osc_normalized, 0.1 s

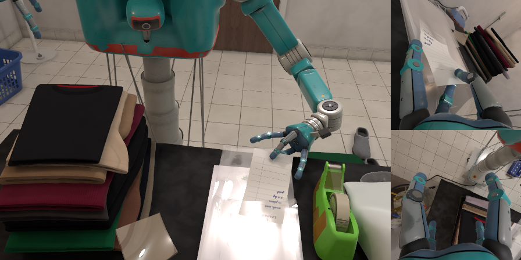R 354 -243 1138, -22 -13 -97, 35 91 -20, 126, tips 0 -73 123, 72 0 123, 0 73 123, -73 0 123. L 416 409 843, 70 -69 -18, 17 -8 98, 0, tips 0 6 125, 79 0 121, 0 -4 127, -75 0 122. Camera 1101 316 1462, -77 -12 -62, -16 99 0

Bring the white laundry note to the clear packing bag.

[0.000, 0.000, 0.000, 0.000, 0.000, 0.000, -1.00, 0.000, 0.000, 0.000, 0.000, 0.000, 0.000, 0.000, 0.000, 0.000, 0.000, 0.000, 0.000, 0.057, -0.017, -0.002, 0.014, 0.002, 0.028, 1.00, 0.000, 0.000, 0.000, 0.000, 0.000, 0.000, 0.000, 0.000, 0.000, 0.000, 0.000, 0.000]
